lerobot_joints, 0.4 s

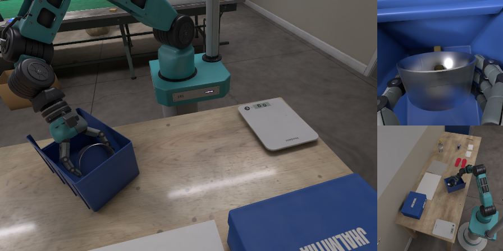R joints 55 45 98 -44 30 22, 460 -293 940, 48 37 -80, 62 -79 0, 78, tips 0 -49 122, 19 45 123, 0 43 123, -19 40 123. Camera 869 -121 1360, -74 13 -66, 22 97 -5
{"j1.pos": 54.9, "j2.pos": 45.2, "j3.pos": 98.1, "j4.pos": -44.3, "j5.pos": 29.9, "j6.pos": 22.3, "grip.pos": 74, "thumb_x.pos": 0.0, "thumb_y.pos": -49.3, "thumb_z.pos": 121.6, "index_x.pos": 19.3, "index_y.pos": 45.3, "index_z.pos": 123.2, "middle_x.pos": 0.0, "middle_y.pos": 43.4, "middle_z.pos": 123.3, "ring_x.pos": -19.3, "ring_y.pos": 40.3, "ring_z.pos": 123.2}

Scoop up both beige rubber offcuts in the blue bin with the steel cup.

{"j1.pos": 45.2, "j2.pos": 41.1, "j3.pos": 96.7, "j4.pos": -26.2, "j5.pos": 36.6, "j6.pos": 23.4, "grip.pos": 60, "thumb_x.pos": 0.0, "thumb_y.pos": -13.3, "thumb_z.pos": 117.7, "index_x.pos": 19.3, "index_y.pos": 26.3, "index_z.pos": 122.9, "middle_x.pos": 0.0, "middle_y.pos": 24.4, "middle_z.pos": 122.9, "ring_x.pos": -19.3, "ring_y.pos": 21.7, "ring_z.pos": 121.9}
